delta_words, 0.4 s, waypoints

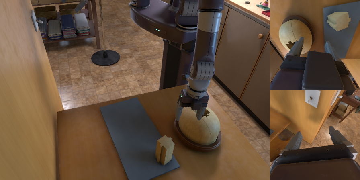R -363 408 1201, -63 55 -55, -77 -32 56, 94. L 218 624 566, -4 100 -1, -100 -4 -7, 76. Base. Camera 816, 0 65 76, 100 -1 0

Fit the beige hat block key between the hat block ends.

R right 0 tipaway 0 L left 52 down 18 near 46 tipnear 1 cw 32 tipright 2 B500500500
